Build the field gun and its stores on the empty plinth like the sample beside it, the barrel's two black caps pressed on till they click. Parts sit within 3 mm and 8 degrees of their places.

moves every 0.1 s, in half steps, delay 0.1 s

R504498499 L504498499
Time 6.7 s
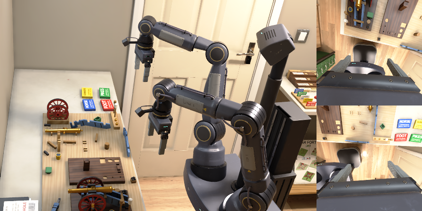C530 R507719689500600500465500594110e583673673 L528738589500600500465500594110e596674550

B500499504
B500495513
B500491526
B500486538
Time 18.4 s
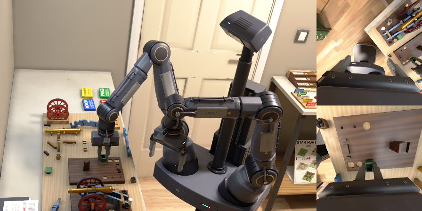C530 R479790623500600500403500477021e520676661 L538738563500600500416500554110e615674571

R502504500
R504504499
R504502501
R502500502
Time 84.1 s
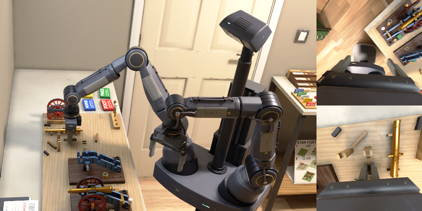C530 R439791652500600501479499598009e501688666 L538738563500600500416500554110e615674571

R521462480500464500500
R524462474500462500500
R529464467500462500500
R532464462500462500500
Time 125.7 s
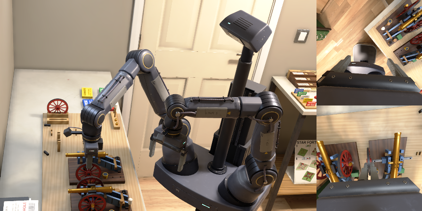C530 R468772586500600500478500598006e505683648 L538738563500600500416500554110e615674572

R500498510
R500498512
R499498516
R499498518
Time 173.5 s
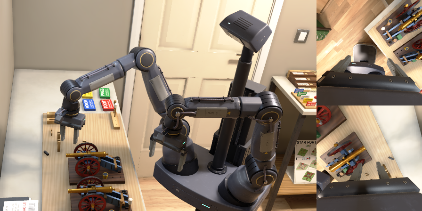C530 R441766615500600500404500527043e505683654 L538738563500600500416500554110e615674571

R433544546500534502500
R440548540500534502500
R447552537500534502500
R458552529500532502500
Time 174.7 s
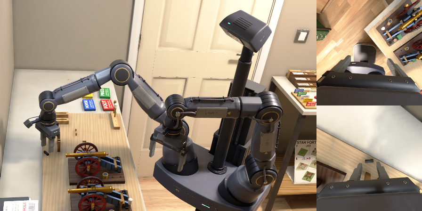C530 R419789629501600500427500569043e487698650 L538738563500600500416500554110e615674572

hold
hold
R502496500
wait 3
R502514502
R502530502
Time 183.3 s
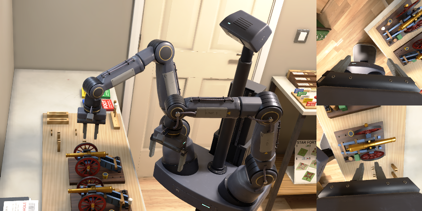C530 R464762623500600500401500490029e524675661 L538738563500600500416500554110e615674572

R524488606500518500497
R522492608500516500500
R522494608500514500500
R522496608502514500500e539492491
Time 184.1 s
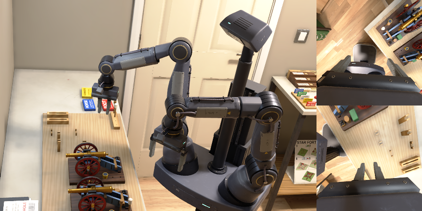C530 R472760669500600500401500513026e544671663 L538738563500600500416500554110e615674571

R522504608502514500500
R522508610502514500500
R522510608502514500500
R522512608502516502500
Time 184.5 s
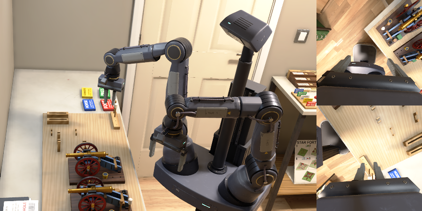C530 R476761693501600499403501523026e542671662 L538738563500600500416500554110e615674571

R522516606500518502500
R519518592500518500500
R517522578502518500500
R513526555502516500500
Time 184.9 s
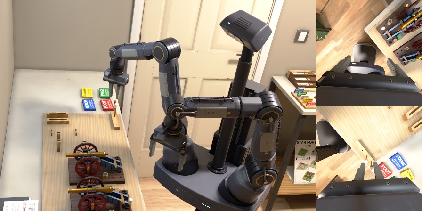C530 R480765714500600500407501536026e530673662 L538738563500600500416500554110e615674571

R507526531500510500500
R505516515
hold
hold
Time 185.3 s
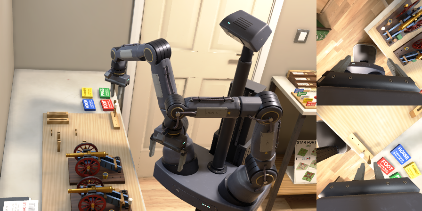C530 R481770721501600500409501541026e521676663 L538738563500600500416500554110e615674571

hold
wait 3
R500500498
hold
hold
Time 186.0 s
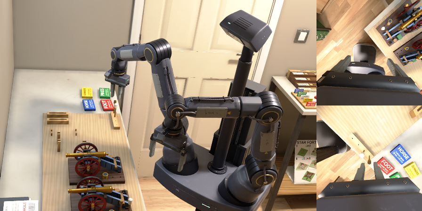C530 R481770720500600500409501541026e521676663 L538738563500600500416500554110e615674571

hold
R504518501500502502500
R504536501
R502538502
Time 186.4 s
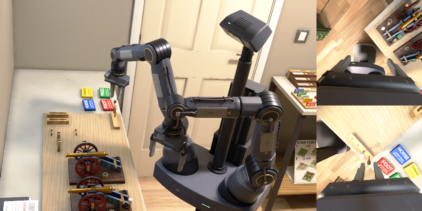C530 R481771720500600500409500542026e520676663 L538738563500600500416500554110e615674571

R502528500
R502514500
hold
hold
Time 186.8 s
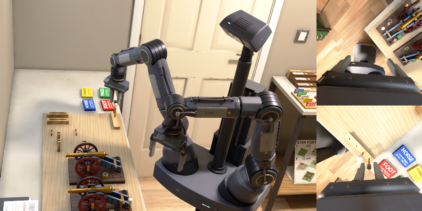C530 R481778720500600500409500542026e517678664 L538738563500600500416500554110e615674571

R504498499500500500474
hold
hold
hold
hold
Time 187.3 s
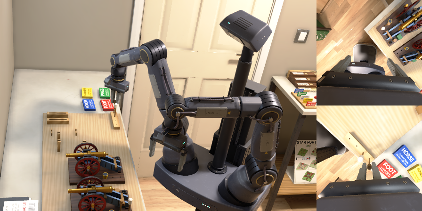C530 R481778720500600500409500542012e517678664 L538738563500600500416500554110e615674571

hold
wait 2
R502476502
R502452500
R502426498
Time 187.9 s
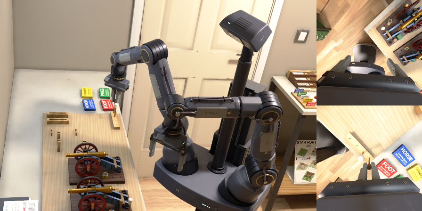C530 R481774720500600500409500542011e518678664 L537738563500600500416500554110e615674571

R499410494
R495402481
R490404465500502500500
R483414446500504500500
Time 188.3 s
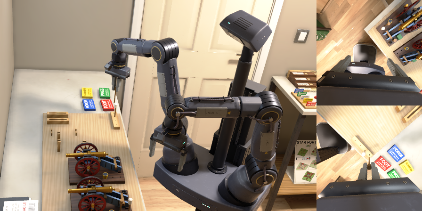C530 R480756717500600500409500542011e528674662 L538738563500600500416500554110e615674571

R481426432
R479440420498502500500e543492493
R479450412498504500500
R480460406
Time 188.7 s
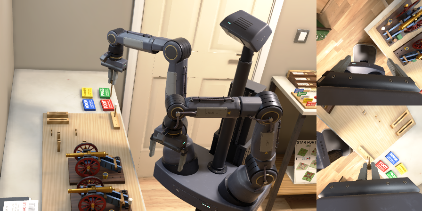C530 R475741702499600500411499545011e540671661 L538738563500600500416500554110e615674571

R484468403500502500500
R488474401
R491480396498502500500
R497486397498504498500
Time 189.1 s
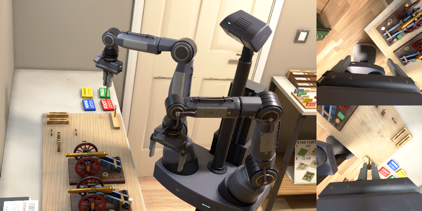C530 R472734681500600501411499546011e547671661 L538738563500600500416500554110e615674571

R501492396
R503498398498502500500
R509502395
R513506396500502500500
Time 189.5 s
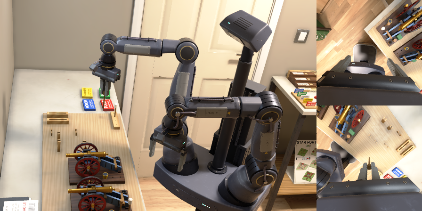C530 R471733658500600500412500548011e550671663 L538738563500600500416500554110e615674571

R517510398500502500500
R522518401498504500500
R526522400e488500500
R530528402e481500497
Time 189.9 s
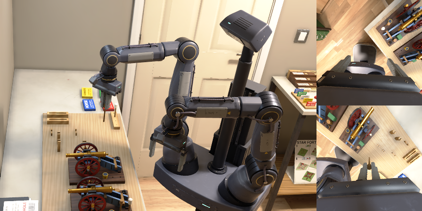C530 R475736636500600500413500550011e549671665 L538738563500600500416500554110e615674571

R533534405500502500500
R536540411498504500500
R535544417
R538554421498502500500
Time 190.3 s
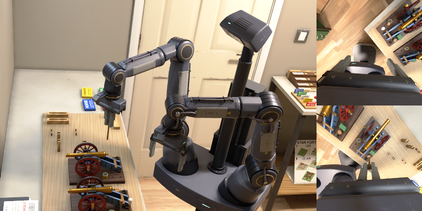C530 R482744616500600500414500551011e543671665 L538738562500600500416500554110e615674571

R537562427500502500500
R533572440500504500500
R529576453
R521572468
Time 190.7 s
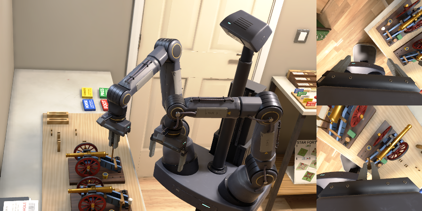C530 R489759602500600501415500553011e531673663 L538738562500600500416500554110e615674571

R513562482
R507548493
R504532499
R502516502500502500500
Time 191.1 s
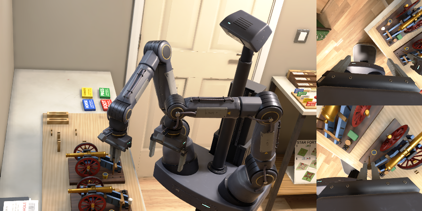C530 R492772598500600500415500553011e521676661 L538738563500600500416500554110e615674572

hold
R502498500
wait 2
R502500502
R502502502498500500500
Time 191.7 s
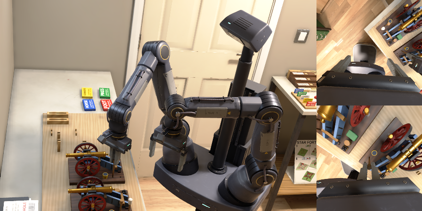C530 R491773598500600500416500554011e520676660 L538738563500600500416500554110e615674571

R502504502
R502504502
R502504500
R502506500
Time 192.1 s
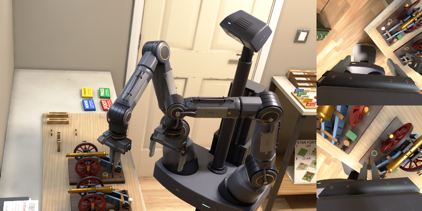C530 R491774598500600500416501554011e520676660 L538738563500600500416500554110e615674571

R502508502
R502508502
R502508502
R502508500
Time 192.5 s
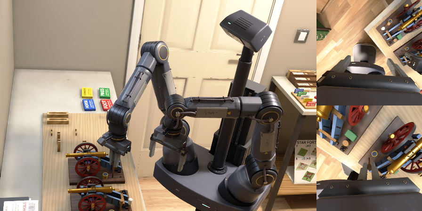C530 R491776598500600500416501554011e518677660 L538738563500600500416500554110e615674571

R502506500
R502504502
hold
hold
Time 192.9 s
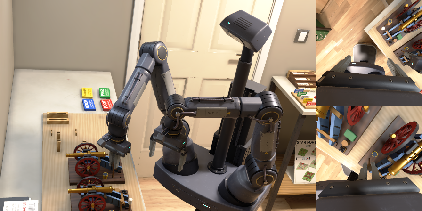C530 R491778598500600500416501554011e517677659 L538738563500600500416500554110e615674572

hold
hold
hold
R504498501
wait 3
R500498502
R498498502500500500510
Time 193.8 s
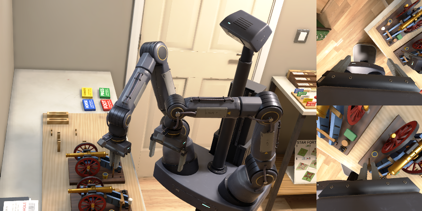C530 R492778598500600500416500554011e517677659 L538738563500600500416500554110e615674572

R498498502500500500503
hold
hold
R499498504
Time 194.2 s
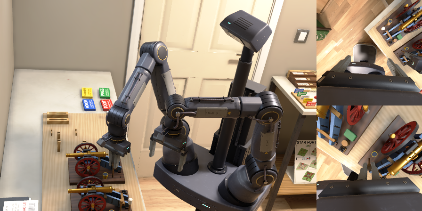C530 R491778598501600499416501554012e517677660 L538738562500600500416500554110e615674571

hold
R502498502500500502511
hold
hold
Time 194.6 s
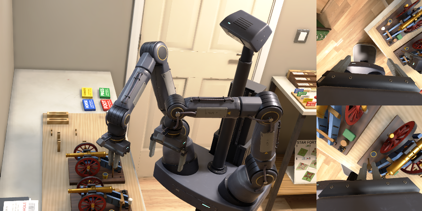C530 R491778599500600500416500554014e518677660 L538738563500600500416500554110e615674572

hold
R502494500
R502474500
R503452504
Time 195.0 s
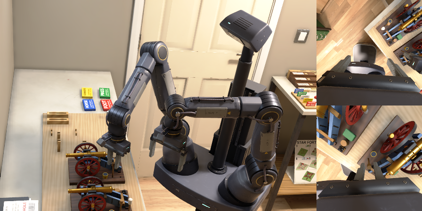C530 R491777599500600500416500554025e518677660 L538738563500600500416500554110e615674572

R503448518
R502458536500502500504
R499466565500504500500
R496474588502504500500
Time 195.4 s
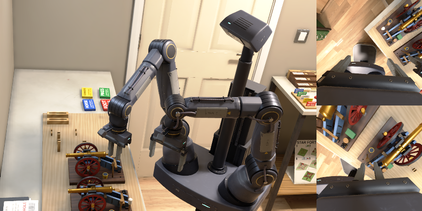C530 R491768602500600499416500554025e528674663 L538738563500600500416500554110e615674572

R496478600500504500500
R497482604500504500500e585492498
R497486602e572496492
R497490604502502500500
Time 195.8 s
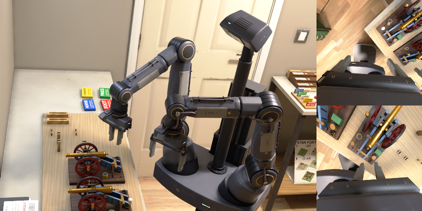C530 R489763622500600499418500557029e547671665 L538738563500600500416500554110e615674571

R497490604502502500500
R495492604502502500500
R495494604502502500500
R495496602502502500500
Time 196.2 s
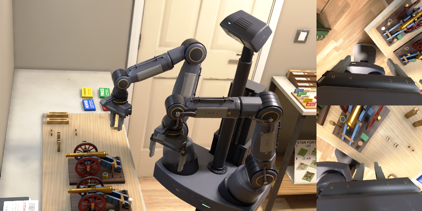C530 R488761645500600499419501558029e557671663 L538738563500600500416500554110e615674571

R495496604
R495498604502502500500
R495500602502504500500
R495502604e472496490
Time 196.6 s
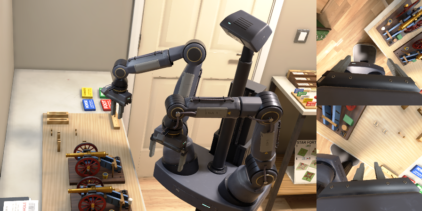C530 R486761667501600499419501559029e558671662 L538738563500600500416500554110e615674571

R495504604500502502500e462498492
R495504604500502502500e453498496
R497508604502504500500
R496512598502504500500
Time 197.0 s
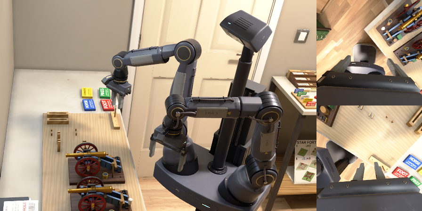C530 R484762689500600499421501561029e550670661 L538738563500600500416500554110e615674571

R496516586
R498518571502502502500
R500520549502504502500
R501522530
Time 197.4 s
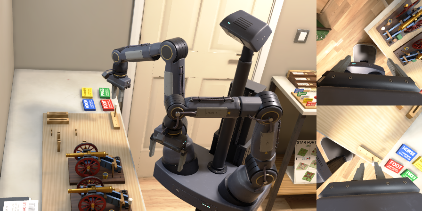C530 R483765708500600500422500563029e536672661 L538738563500600500416500554110e615674571

R502514512
R503504504
R502498500500500500500
hold
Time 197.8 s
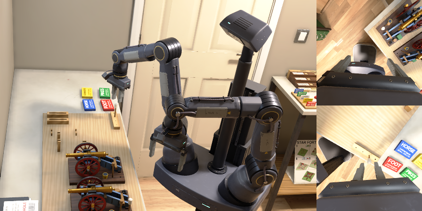C530 R483768712500600500423500564029e531673662 L538738563500600500416500554110e615674571

R502502500
R502522500
R502542498
R500542498
R502532500
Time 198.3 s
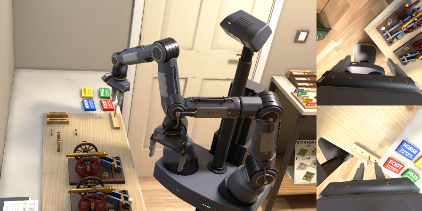C530 R483773712500600500423500564029e528674662 L538738563500600500416500554110e615674571

R504516499
hold
hold
R502498500500500500471
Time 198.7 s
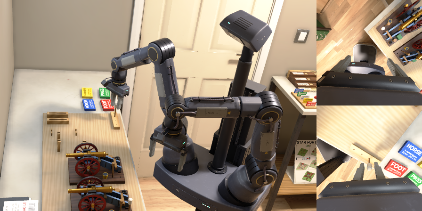C530 R483778712500600500423500564029e525675662 L538738563500600500416500554110e615674571

hold
hold
hold
hold
hold
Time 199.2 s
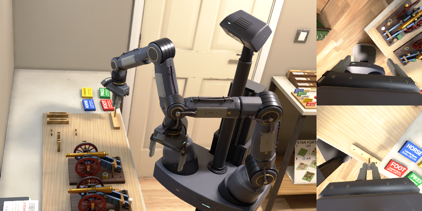C530 R483778712500600500423500564013e525675662 L538738563500600500416500554110e615674571

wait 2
R502488502
R502476502
R502470500
R502470498
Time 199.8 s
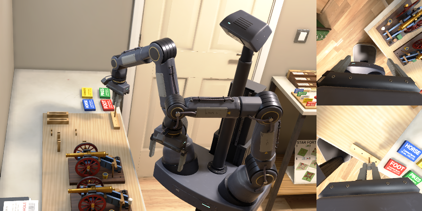C530 R483775712500600500423500564013e526674662 L538738563500600500416500554110e615674571

R497464482500498500500
R492456465
R486452438500496500500
R480452416500496500500
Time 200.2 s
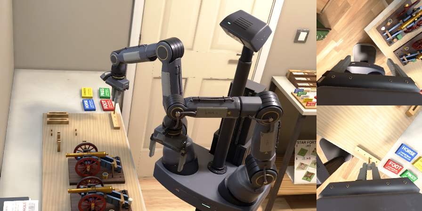C530 R481767707500600500422500563013e533672662 L538738563500600500416500554110e615674571

R482456404
R485460399498498500500
R489464396498496500500
R493466396
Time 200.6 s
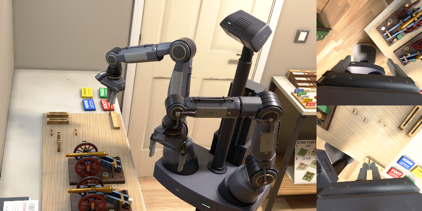C530 R477757685500600500421500561013e546671663 L538738563500600500416500554110e615674571

R497470395500498498500
R503472396500496500500
R509476393498496500500e514502502
R513480394
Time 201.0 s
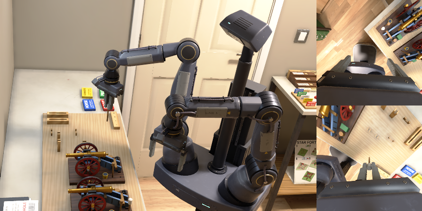C530 R477751663500600501419500559013e552671665 L538738563500600500416500554110e615674571

R517482394498498500500
R523486393
R529492394498498500500
R534498397498496498500
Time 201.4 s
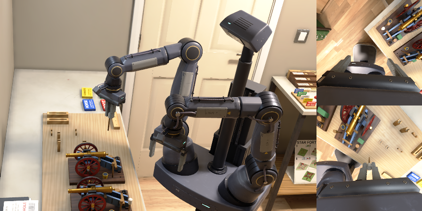C530 R481748639500600501418500558013e553672666 L538738563500600500416500554110e615675571

R540504398
R544512397
R545524405498496500500
R548538411
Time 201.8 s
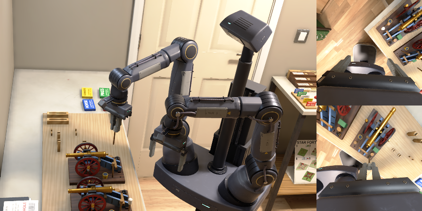C530 R489750617501600500417500556013e548672667 L538738563500600500416500554110e615675571

R544554422498496500500
R538566437
R528570459
R518568477500498500500
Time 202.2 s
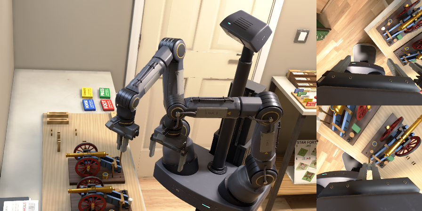C530 R498762602500600500416500554013e535673665 L538738562500600500416500554110e615675571

R509554490
R504538497
R502518502498500500500
hold
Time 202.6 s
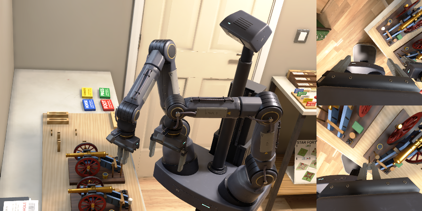C530 R499773600501600500415501553013e526674662 L538738563500600500416500554110e615674572

R502498502
hold
hold
R502500500
R502502502502500500500
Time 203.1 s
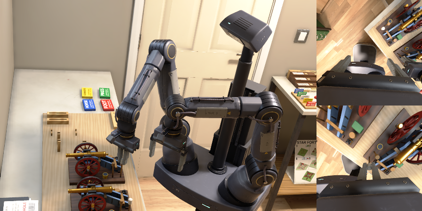C530 R499773600501600500415501553013e526674662 L538738563500600500416500554110e615674572

R502504502
R502504500
R502504500
R502504502
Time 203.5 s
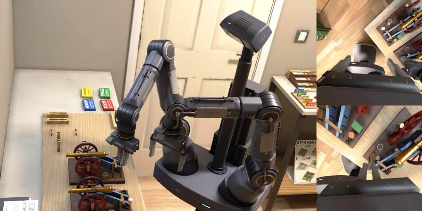C530 R499774600501600500415501553013e525675662 L538738563500600500416500554110e615675572

R502508502
R502510502
R502508502
R502508502
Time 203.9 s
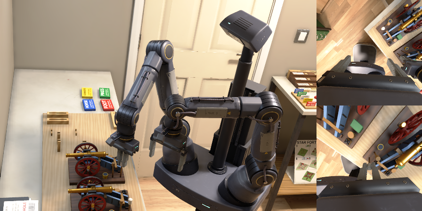C530 R499776600501600500415501553013e523675661 L538738562500600500416500554110e615674572

R502506502
R502504500
hold
hold
